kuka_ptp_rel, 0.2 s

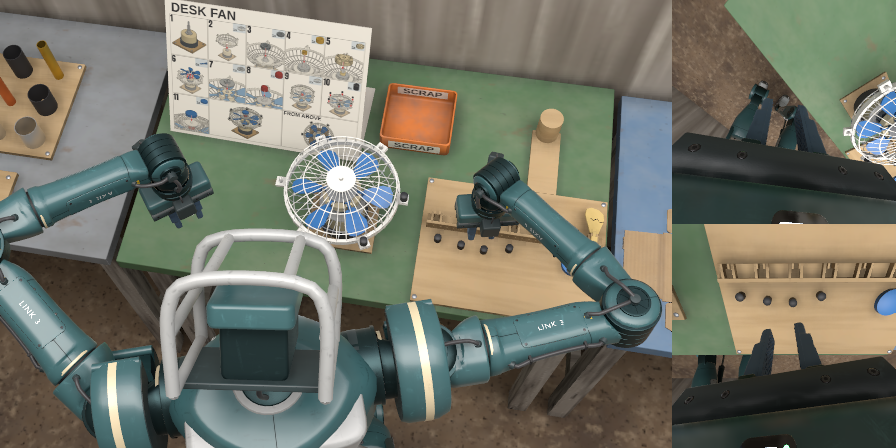R joints 96 90 -101 120 -93 85 36, 338 -405 112, 0 0 -100, -11 -99 0, 27. L joints 117 37 -106 111 -70 84 -91, 406 125 228, 1 0 -100, 33 -94 0, 29. Torso joints 383. Base. Camera -296 -85 1574, 43 -3 -90, -15 -99 -4

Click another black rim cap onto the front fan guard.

R: PTP_REL {A1 -3.53, A2 2.01, A3 -1.72, A4 -6.08, A5 -1.54, A6 -4.74, A7 -3.88}
L: PTP_REL {A1 -0.04, A2 0.01, A3 -0.02, A4 -0.06, A5 -0.01, A6 -0.01, A7 -0.07}
